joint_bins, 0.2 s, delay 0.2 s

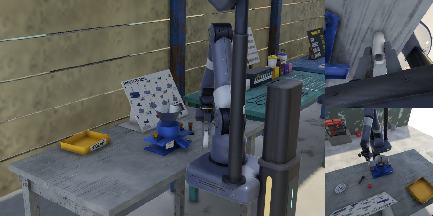R joints 40 32 111 0 38 8, 325 -225 73, 0 0 -100, -75 -67 0, 21. Torso joints 520. Base. Camera -799 1441 817, 62 -73 -29, -77 -64 -1

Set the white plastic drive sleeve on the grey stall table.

128 128 128 128 128 128 107 128 128 128 128
